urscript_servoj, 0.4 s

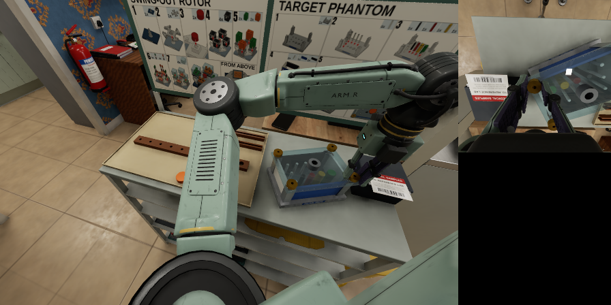R joints 19 104 73 106 -109 -102 90, 349 -438 976, 0 0 -100, 63 77 0, 24. Torso joints 618. Base. Head -23 47. Camera 229 -31 1347, 63 -27 -73, -39 -92 0
servoj([0.3301, 1.8219, 1.2704, 1.8479, -1.8956, -1.7784, 1.5776])
rq_move(204)
set_torso([0.618])
set_base([0.000, 0.000, 0.0000])
set_head([-0.4007, 0.8208])

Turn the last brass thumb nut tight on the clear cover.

servoj([0.3316, 1.8132, 1.2632, 1.8486, -1.8900, -1.7884, 1.7471])
rq_move(235)
set_base([0.000, 0.000, 0.0003])
